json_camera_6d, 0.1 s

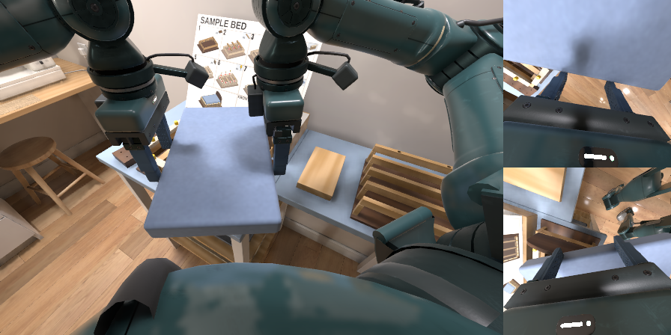R 43 -37 364, 4 68 73, 5 73 -68, 94. L -157 -17 342, -2 69 73, 5 73 -69, 70. Base. Head -24 47. Camera 466, 0 -68 -73
{"right": {"position": [0.043, -0.037, 0.364], "rotation": [0.998, -0.063, 0.005, 0.050, 0.729, -0.682], "gripper": 0.094}, "left": {"position": [-0.157, -0.017, 0.342], "rotation": [0.998, -0.021, 0.052, 0.051, 0.725, -0.686], "gripper": 0.070}, "base": [0.000, 0.000, 0.000], "head": [-0.422, 0.821]}

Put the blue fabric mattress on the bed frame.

{"right": {"position": [0.035, -0.036, 0.362], "rotation": [0.998, -0.042, 0.036, 0.055, 0.732, -0.680], "gripper": 0.094}, "left": {"position": [-0.142, -0.019, 0.343], "rotation": [0.999, -0.043, 0.025, 0.048, 0.727, -0.685], "gripper": 0.070}, "base": [0.000, -0.001, -0.002], "head": [-0.421, 0.821]}
